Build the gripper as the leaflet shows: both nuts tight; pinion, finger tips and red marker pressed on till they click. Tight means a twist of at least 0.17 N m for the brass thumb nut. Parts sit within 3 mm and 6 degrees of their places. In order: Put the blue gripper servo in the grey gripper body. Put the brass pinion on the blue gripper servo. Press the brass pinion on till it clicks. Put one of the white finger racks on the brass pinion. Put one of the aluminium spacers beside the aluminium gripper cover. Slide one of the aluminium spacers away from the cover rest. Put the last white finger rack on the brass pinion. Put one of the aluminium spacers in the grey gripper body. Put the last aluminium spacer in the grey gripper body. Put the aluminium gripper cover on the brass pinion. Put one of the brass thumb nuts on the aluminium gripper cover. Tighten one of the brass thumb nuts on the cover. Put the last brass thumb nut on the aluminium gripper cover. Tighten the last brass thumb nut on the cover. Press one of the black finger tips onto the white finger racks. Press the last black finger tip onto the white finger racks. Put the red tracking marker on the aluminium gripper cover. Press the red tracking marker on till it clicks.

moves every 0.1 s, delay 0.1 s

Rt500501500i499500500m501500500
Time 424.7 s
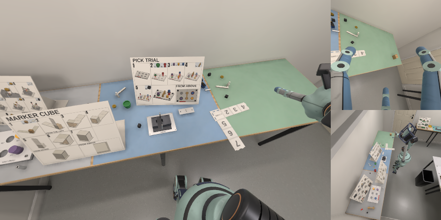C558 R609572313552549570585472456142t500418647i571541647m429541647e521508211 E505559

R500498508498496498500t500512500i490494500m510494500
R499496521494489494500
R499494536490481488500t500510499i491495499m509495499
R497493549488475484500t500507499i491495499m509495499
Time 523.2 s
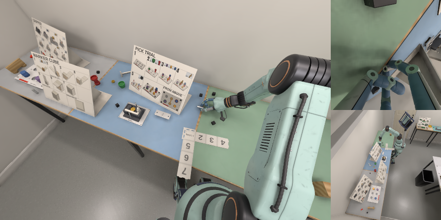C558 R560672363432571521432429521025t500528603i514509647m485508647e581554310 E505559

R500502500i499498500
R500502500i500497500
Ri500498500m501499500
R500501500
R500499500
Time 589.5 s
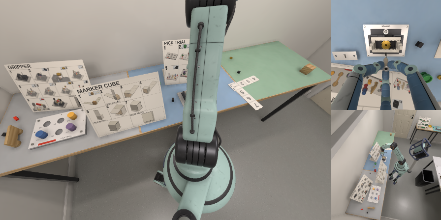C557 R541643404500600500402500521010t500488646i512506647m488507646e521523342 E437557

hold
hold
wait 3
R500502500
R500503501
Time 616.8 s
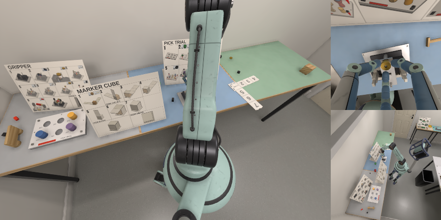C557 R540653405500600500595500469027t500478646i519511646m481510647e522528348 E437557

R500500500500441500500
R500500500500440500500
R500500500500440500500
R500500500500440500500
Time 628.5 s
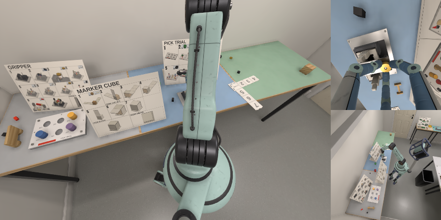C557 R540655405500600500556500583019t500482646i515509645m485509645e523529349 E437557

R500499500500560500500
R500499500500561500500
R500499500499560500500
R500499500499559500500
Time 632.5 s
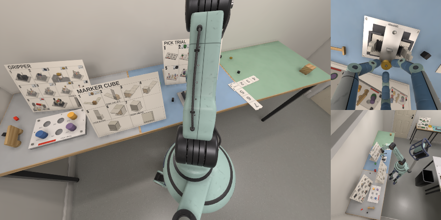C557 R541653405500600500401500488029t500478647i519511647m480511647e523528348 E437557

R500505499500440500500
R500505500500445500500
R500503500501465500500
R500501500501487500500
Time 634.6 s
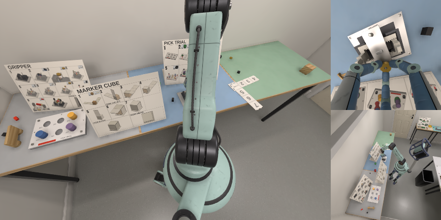C557 R540656405500600500424500565019t500482646i516508646m484509646e522529349 E437557

R500499500500559500500
R500499500500560500500
R500499500500560500500
R500499500500560500500
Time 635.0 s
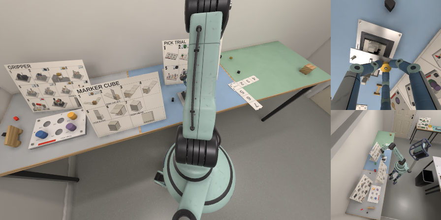C557 R540656404500600500504500600019t500482646i516508646m484509646e522529349 E437557

R500499500500560500500
R500499500500560499500
R500499500499559499500
R500499500500561500500
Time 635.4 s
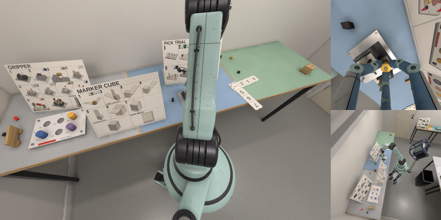C557 R540656404500600500580500560019t500482646i516508646m484509646e522529349 E437557

R500499500500560500500
R500499500500560499500
R500499500500560499500
R500499500500560499500
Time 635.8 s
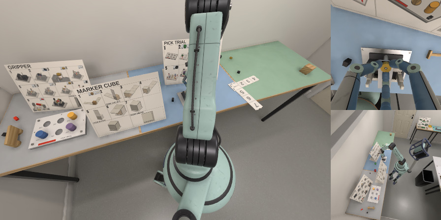C557 R540656405500600499597500474019t500483646i516508646m484509646e522529349 E437557

R500499500500561500500
R500499500500560500500
R500499500500560499500
R500499500500556499500i485494492
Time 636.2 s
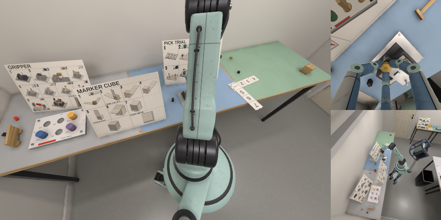C557 R540656405500600500540500408019t500483646i516508646m484509646e523529349 E437557

R500499500500535500500
hold
R500499500500502500500t500509495i487496493m511493494
Rt500507497i489497495m509494496
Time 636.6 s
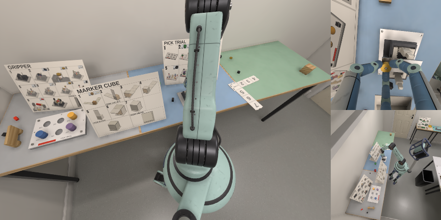C557 R540656405500600500488500401019t500483646i516508646m484509646e523529349 E437557

hold
Ri489496495
Rm510494495
R499499500
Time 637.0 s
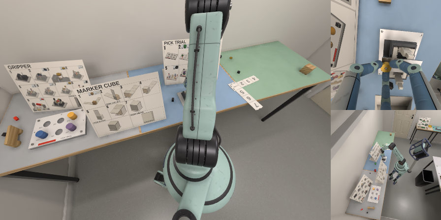C557 R540656405500600500488500401020t500483646i516509646m484509646e522529349 E437557

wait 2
R499498500500495500500t500504499i494498498m505497498
R499497500500488500500t500500499i499500500m500500501
R499496500500475500500t500498500i502501500m498501500
R500495500500462500500t500497499i502501499m498502499
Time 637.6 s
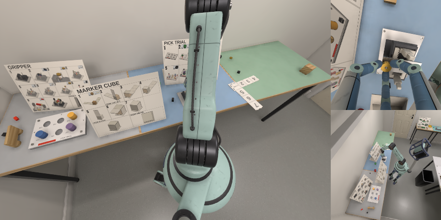C557 R540655405500600500501500400022t500482646i517510647m483509647e522529349 E437557

R500496500500452500500t500498500
R500497500500447501500
R500498500500444501500t500499500i501500500
R500499499500444500500t500499501i501500501m499501501
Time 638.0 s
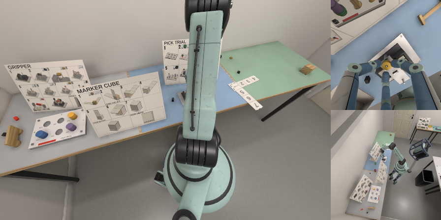C557 R540653405500600500567500426026t500479646i518511646m481511646e522528348 E437557

R500500499500444500500t500498501
R500500500500444501500
R500500500500445501500
R500500500500445500500
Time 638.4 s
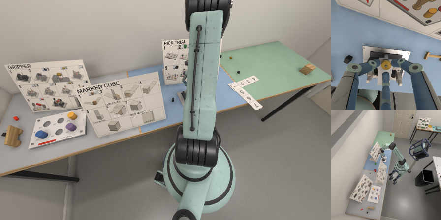C557 R540653405500600500600500501029t500478647i519511647m480512647e522528348 E437557

R500500500500444500500
R500500500500443501500
R500500500500444501500
R500500500500445500500
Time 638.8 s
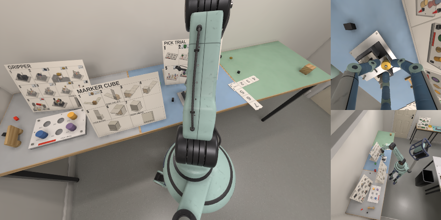C557 R540653405500600500566500575029t500477647i519511647m480512647e522528348 E437557

R500500500500444500500
R500500500500444501500
R500500500500444501500
R500501500500444500500
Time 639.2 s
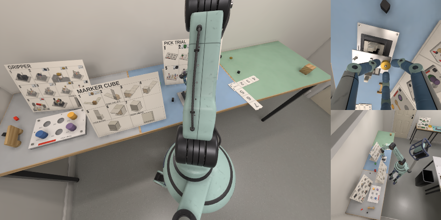C557 R540653405500600500489500599029t500477647i519511647m480512647e522528348 E437557

R500502500500444500500
R500503500500444500500
R500504500500444501500
R500505500500448501500
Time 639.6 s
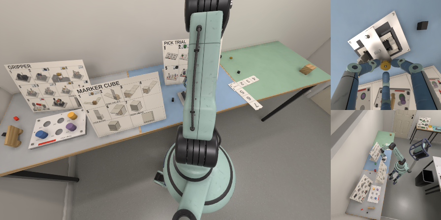C557 R540654405500600500419500558029t500477647i519511647m480512647e522528348 E437557

R500503500500468500500
R500501500500488500500
hold
hold
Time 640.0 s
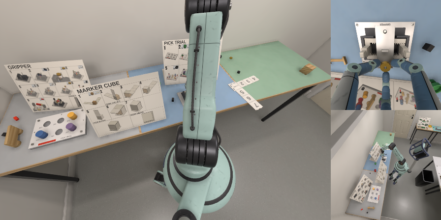C557 R540655405500600499402500522029t500477647i519511647m480512647e522529349 E437557

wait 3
R500501501
hold
R500500500
hold
hold
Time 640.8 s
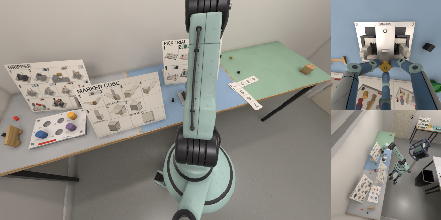C557 R540656405500600499403500522029t500477647i519511647m480512647e522529349 E437557

Rt500506500i495497500m505497500
hold
Rt500506500i495497500m505497500
Rt500505498i495497498m505497498
Rt500513493i484490490m516491490
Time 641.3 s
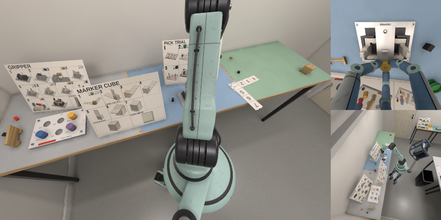C557 R540655405500600499403500522022t500481648i516510648m484510647e522529349 E437557

Rt500515492i482489489m518489489
Rt500513493i484490490m515491491
Rt500514493i484490490m515491491
R500500500501513500500t500515493i483489490m516491491
R501499499501536499500i482489489m517490490
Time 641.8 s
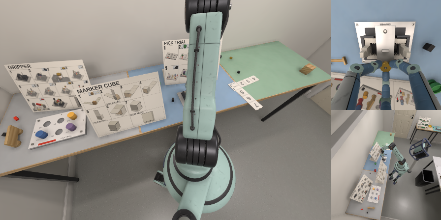C557 R540656405500600499403500522019t500482646i515509646m485509646e522529349 E437557

R501499499500553499500t500516492
R500500499500558500500t500516492i480488487m518488488
R500500499500558500500t500518490i478486485m521487486
R500499499500559500500t500520489i476485483m523486484
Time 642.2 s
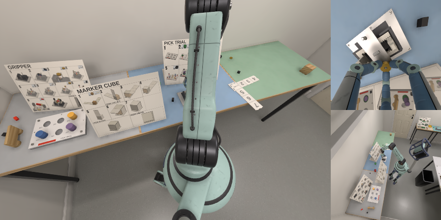C557 R541656404500600500438500579019t500482646i515509646m486509646e522529349 E437557

R500499500500560500500t500521489i475484482m524485483
R500499500500559500500
R500499500500558500500t500521488i474484481
R500499500500558500500
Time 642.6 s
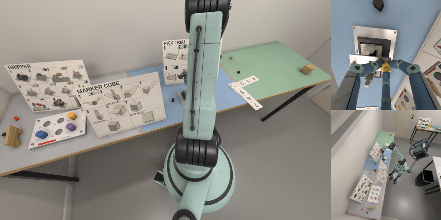C557 R540656405500600500522500598018t500483646i515509646m486509646e522529349 E437557

R500499500500556500500
R500499500500552500500
R500499500500544500500i474483481m525484482
R500499500500533500500
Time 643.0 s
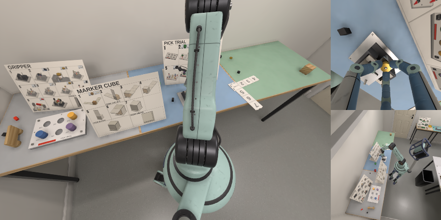C557 R541656404500600500587500549018t500483646i515509646m486509646e523529349 E437557

R500499500500524500500t500516492i480487487m518488488
R500499500500518499500t500515492i481488488m517488489
R500499500500515499500t500517492i479488487
R500499500500514500500t500520490i476487484m520486486
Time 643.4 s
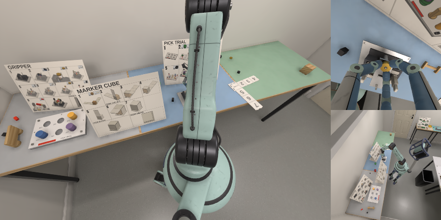C557 R541656404500600500599500512019t500482646i516508646m486509646e522529349 E437557

R500499500500513500500t500522488i473486481m523483483
R500499500500511500500t500523487i472486480m523482482
R500499500500510500500i472487481m523481482
R500499500500510500500i472488481m522480482
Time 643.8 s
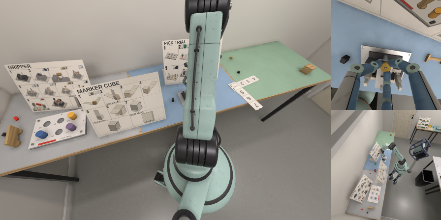C557 R541656404500600500600500493018t500482646i516506646m487511646e522529349 E437557

R500499500500510500500i471488481
R500499500500509500500
R500499500500509500500i471489481m522479482
R500499500500509500500
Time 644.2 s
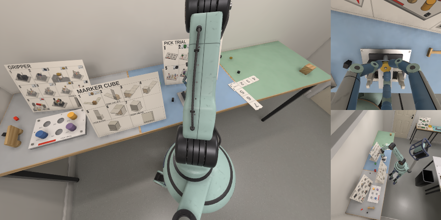C557 R541656404500600500598500479018t500482646i516506646m487511646e523529349 E437557

R500499500500509500500i470489481m522478482
R500499500500509500500
R500499500500509500500m521477481
R500499500500509500500
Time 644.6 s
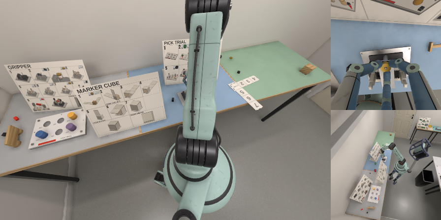C557 R541656404500600500594500466018t500482646i516506646m487511646e523529349 E437557

R500499500500509500500i470490481
R500499500500509499500
R500499500500509499500
R499499500500509500500t501523487i470491481m521476481
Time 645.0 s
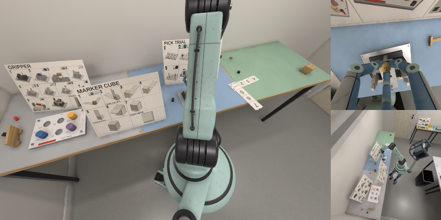C557 R541656405500600500589500454018t500482646i515506646m487510646e522529349 E437557

R500499500500509500500
R500499500500509500500
R499499500500507500500
R500499500500504500500
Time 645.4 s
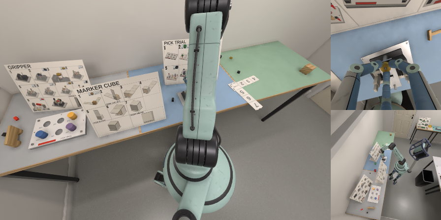C557 R541656405500600500582500443018t500482646i515507646m486510646e522529349 E437557

hold
hold
Rt501523487i470492481m521475481
hold
hold
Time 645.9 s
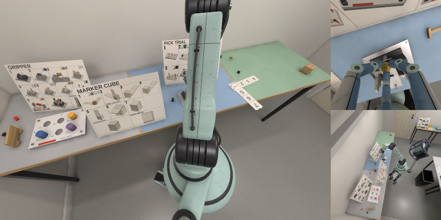C557 R541656405500600500581500441018t500482646i515507646m486510646e522529349 E437557

R499498499
hold
hold
R499499499500503500500t501523487m520474480
R500499500500505500500
